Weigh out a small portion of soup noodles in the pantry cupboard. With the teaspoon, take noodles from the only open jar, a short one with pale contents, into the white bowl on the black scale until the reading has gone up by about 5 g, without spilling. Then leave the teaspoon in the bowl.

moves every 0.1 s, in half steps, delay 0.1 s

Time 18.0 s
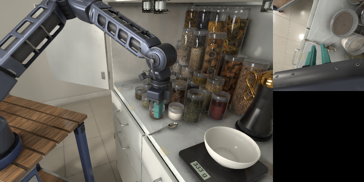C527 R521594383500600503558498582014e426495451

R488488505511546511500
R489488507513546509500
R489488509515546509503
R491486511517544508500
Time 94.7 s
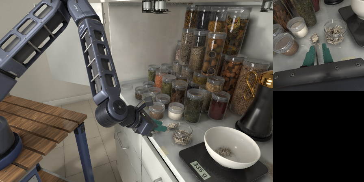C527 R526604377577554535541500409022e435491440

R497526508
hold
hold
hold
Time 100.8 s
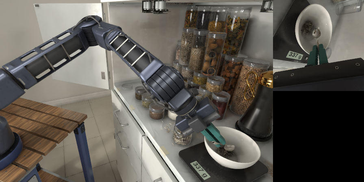C527 R561584337569568477566427483006e449522451

R476452504532520499500
R473454507536520498500
R470462517538518498500e470428479
R465472530540516496500
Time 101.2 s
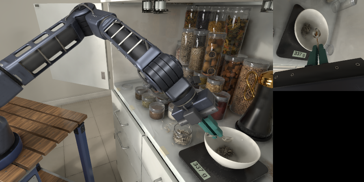C527 R556576338568572483562432461006e444508447

R460486544540514496500
R453498555542512496500
R452508561542512496500
R450510565542510496500e447446497
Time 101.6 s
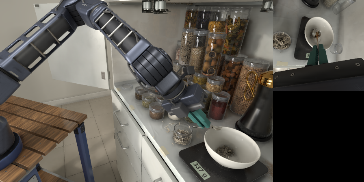C527 R549575347569573495557443441006e436497445

R451512569542510496500
R449512570542510496500
R449514570542510496500
R449512570542510496500
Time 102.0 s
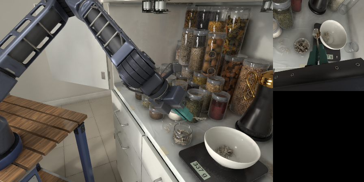C527 R540577359571570509551458425006e427489445

R449512570542510496500e451456491
R449514570542510496500
R451524569542510496500
R454538565542510494500
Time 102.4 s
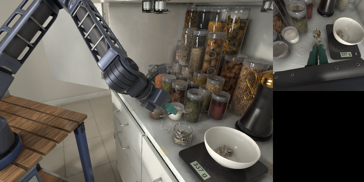C527 R531580371574564521545477414006e419481443

R461562556538508496500
R470584541532506497500
R482602524526504497500
R493606511518502498500
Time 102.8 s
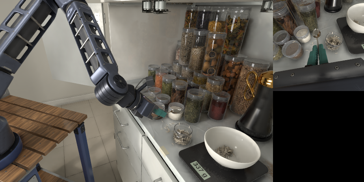C527 R526591378576558530541493409006e420482442

R498592502512500499500
R500572500508500499500
R500546498
R500526500
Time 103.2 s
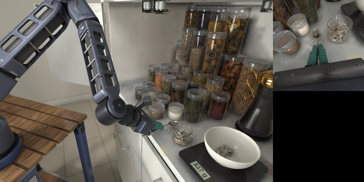C527 R526606379577555534541499409006e433493444

hold
R500502502500500500516
hold
hold
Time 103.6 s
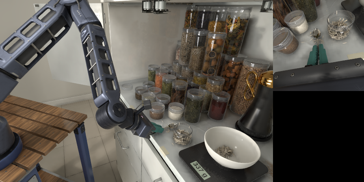C527 R526608379577555534540500408006e435495444

hold
hold
hold
hold
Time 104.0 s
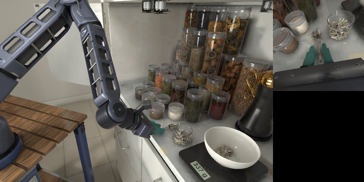C527 R526608379577555534540500408022e435495444

hold
R500494500500500500509
R500486498500500500532
R500472496
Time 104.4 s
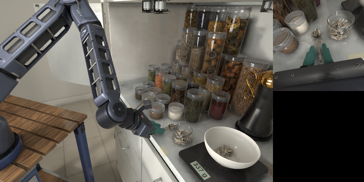C527 R526607379577555534540500408034e435494444

R503460488500498498534
R514454458502492496500
R527454427503486494511
R539464412503484494500e579504424
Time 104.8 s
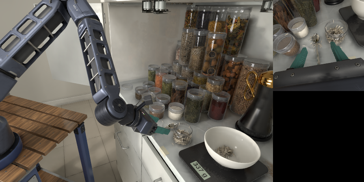C527 R527601375577553536543500410078e434491441

R544476419503484494500e581516429
R547496453
R547514487
R544526516
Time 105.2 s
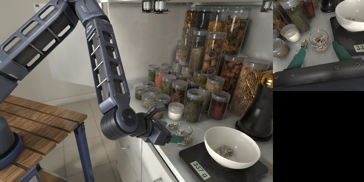C527 R535598363575550543550500413079e447492429

R542532522
R541530524
R538530522
R532522519
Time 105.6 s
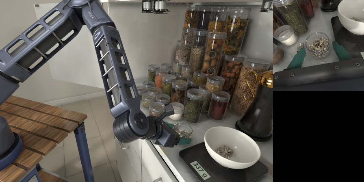C527 R542603367575550543550500413079e451498430

R522516514
R511508509
hold
R502500500
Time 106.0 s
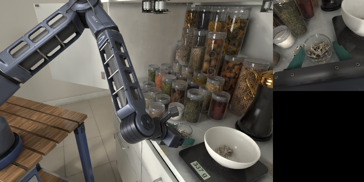C527 R546606369575550543550500413079e453501432

hold
hold
hold
R500500500500500500483
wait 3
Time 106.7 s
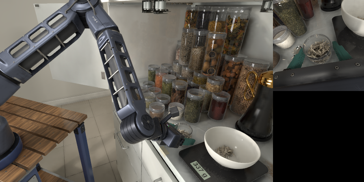C527 R546606369575550543550500413068e453501432

hold
R500500500500500500492
R500498500
R500492500
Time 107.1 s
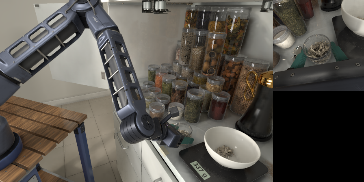C527 R546606369575550543550500413067e453501432

R500486500498498498500
R498484500490490499504
R496488502480482498500
R494492503472476499500
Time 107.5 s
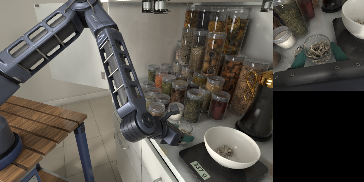C527 R546603369573552544554495416067e452501432

R494496503468472497500
R494498503466472497500
R496496504466472497500
R497496506466472497500
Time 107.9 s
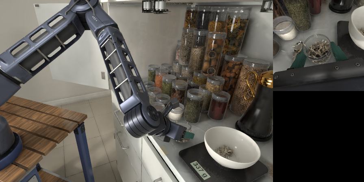C527 R545603370567560544567478429067e451504437

R497496506466470497500
R497496508466470497500e490532537
R497496508466472497500
R497496508464472498500
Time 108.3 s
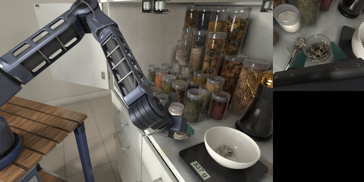C527 R544602371560568542577464448067e449509443

R497496508464472498500
R497496510466472499500
R499496512466472499500
R499494512464472500500
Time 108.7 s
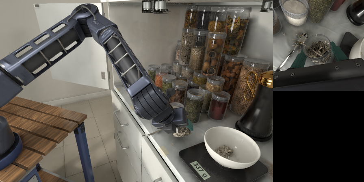C527 R544602373554576537584454470067e446514449

R499496510462476500500
R501498506460480500500e475548551
R502500502458484502500e473552551
R504502502456486502500e468534545
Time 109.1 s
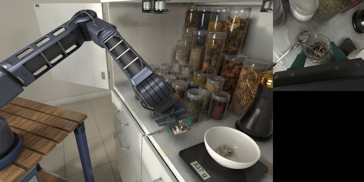C527 R544601374550582527586450490067e443518455

R504502502456488502500e463514536
R504502504456488502500e463514536
R502502502456488504500e463514534
R502502504456488504500e461508530
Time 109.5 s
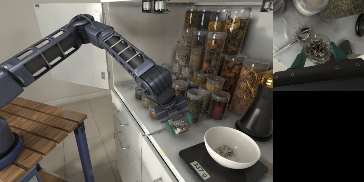C527 R544602374547588506587453513067e436524463

R502502504458490502500e460498526
R502504504464494500500e462498524
R500504502471496495500e468502521
R500504502479498494500e476508519
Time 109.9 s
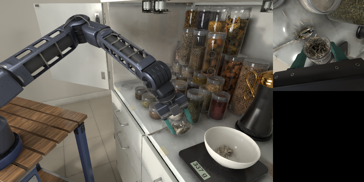C527 R545603375547587488586457527067e430524467

R498504502487500495500e484512516
hold
hold
hold
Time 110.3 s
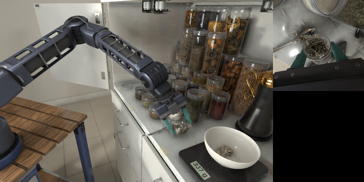C527 R545603375549586483585457529067e427525469

hold
hold
R502500500
R502502500
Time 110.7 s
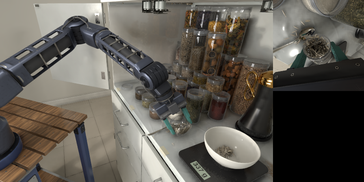C527 R545603375549586483585457529067e427525469

R502502500498500500500
hold
Re496492498
R500498500498500498500e495478492
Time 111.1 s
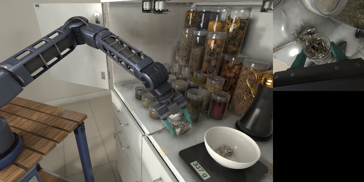C527 R545603375549586483585457529067e428526469

Re495468488
R500498500498500498500e493468489
Re495478492
R498498500496500500500
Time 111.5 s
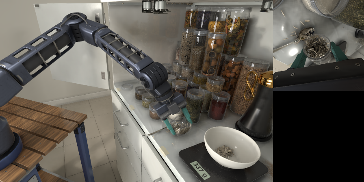C527 R545603375550585482585457530067e427522468

hold
hold
R500498500498500498500
hold
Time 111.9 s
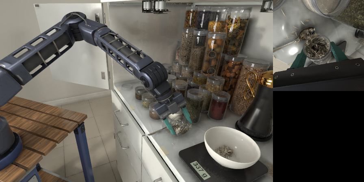C527 R545603375550585480585457531067e426521468

R500498500498500498500
hold
hold
hold
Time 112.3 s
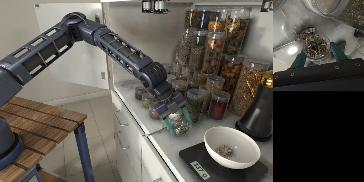C527 R545603375550584480585457531067e426521469

R500500502498500500500
hold
hold
hold
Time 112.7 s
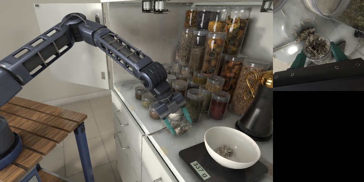C527 R545603375550584479585457531067e425522469

R500498500
hold
R500498500500500498500
hold
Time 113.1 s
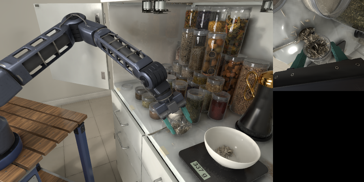C527 R545603375550584479585457531067e425522469

hold
hold
hold
hold
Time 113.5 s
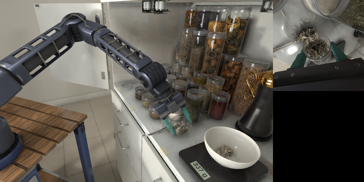C527 R545603375551583479584457532067e425522469

hold
hold
hold
hold
